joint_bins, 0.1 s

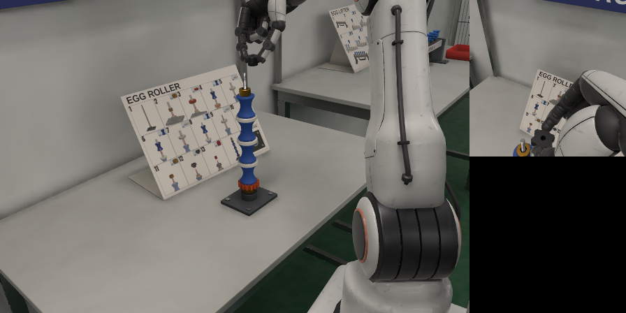R joints 57 21 70 12 107 -81, 513 -339 384, 1 49 -87, 100 -1 0, 14, tips 22 41 176, 22 89 178, 9 64 89, -15 61 79, -31 59 72. Torso joints 405. Base. Camera -34 513 617, 52 -73 -44, -82 -57 -5

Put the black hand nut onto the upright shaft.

126 123 136 130 123 130 0 128 128 128 128 128 128 128 128 128 128 128 128 128 128 128 128 128 128 128
